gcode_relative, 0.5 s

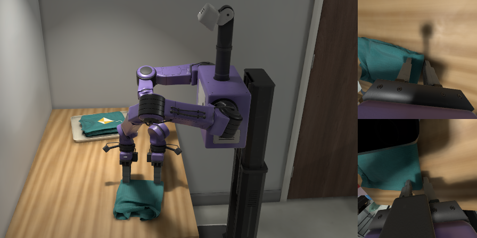R 321 128 31, 3 29 -96, -10 -95 -29, 32. L 453 115 30, 3 29 -96, -10 -95 -29, 32. Base. Camera 374 1582 1069, -8 -89 -46, -100 8 3

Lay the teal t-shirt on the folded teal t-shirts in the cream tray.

T1 G91 G1 X0.3 Y0.1 Z-7.6 A0.0 B0.0 C0.0 S32.5
T2 G91 G1 X0.2 Y0.2 Z-8.2
